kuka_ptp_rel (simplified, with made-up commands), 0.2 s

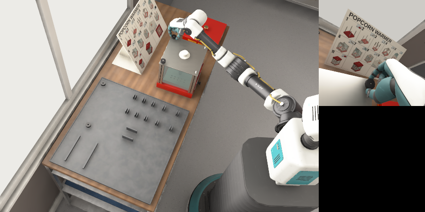R joints 49 57 56 34 -75 7, 469 -738 237, 1 -1 -100, 78 -63 2, 11, tips 12 30 125, 18 66 125, 7 45 70, -10 42 62, -22 41 56. Torso joints 342. Base. Camera 641 518 1583, -6 -51 -86, -100 -1 8

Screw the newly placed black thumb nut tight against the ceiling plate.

GRIP(0.0)
SET_thumb({thumb_x -2.0, thumb_y -11.6, thumb_z 2.4})
SET_index({index_x -1.7, index_y 9.8, index_z 2.4})
